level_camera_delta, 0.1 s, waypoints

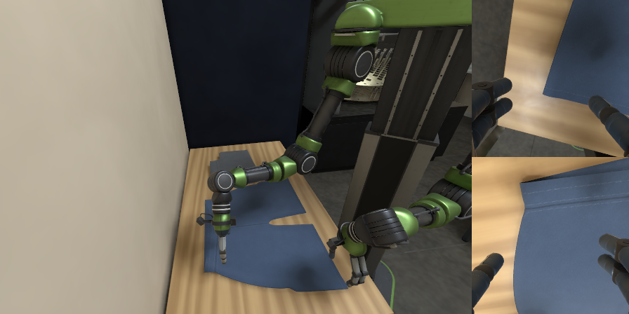R -69 652 493, 0 100 0, 0 0 100, 99, tips 0 -59 146, 12 58 147, -12 58 147. L 304 653 398, -8 99 -12, -24 10 96, 79, tips 0 49 146, 12 -48 147, -12 -48 147. Base. Camera 761, -2 51 86, 100 4 0

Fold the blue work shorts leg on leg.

R500515499501499500501t500500500i500500500m500500500 L500516499500500500501t500500500i500500500m500500500 B500500500
